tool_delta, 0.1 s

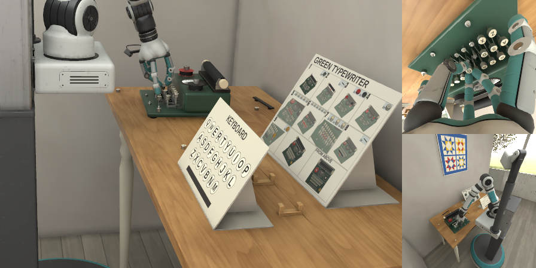R -91 496 1934, 34 94 6, 92 -35 18, 11, tips 0 -13 147, 98 -32 140, 8 11 147, -8 11 147, -97 -31 141. Base. Camera 580, 2 33 94, 100 -7 0

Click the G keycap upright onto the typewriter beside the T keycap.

R500497508500501500489t500505498i500500500m497496498r503496498l500500500 B500500500
